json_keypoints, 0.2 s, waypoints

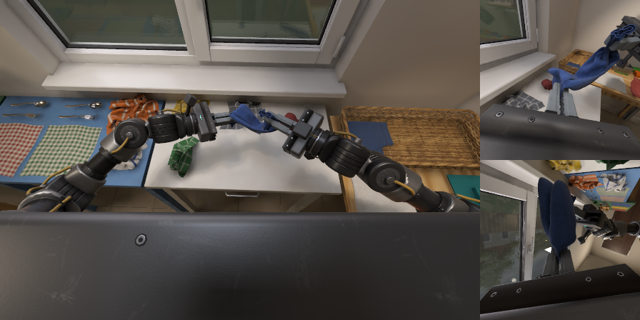R 437 -78 1124, 60 80 -8, -75 53 -39, 5. L 500 21 1044, 35 -91 -22, -93 -34 -10, 4. Base. Head 0 64. Camera 112 0 1539, 43 0 -90, 0 -100 0
{"right": {"points": [364.8, -174.0, 1133.5, 446.1, -85.0, 1129.0, 426.9, -71.6, 1119.1]}, "left": {"points": [457.9, 130.5, 1070.5, 489.2, 17.3, 1043.2, 511.6, 25.5, 1045.6]}, "base": [0.0, 0.0, 0.000], "head": [0.001, 1.121]}

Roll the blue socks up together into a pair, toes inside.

{"right": {"points": [359.6, -181.2, 1110.5, 429.8, -83.4, 1102.7, 408.9, -72.3, 1094.7]}, "left": {"points": [458.5, 136.7, 1083.0, 486.2, 20.6, 1065.7, 509.6, 28.4, 1068.8]}}
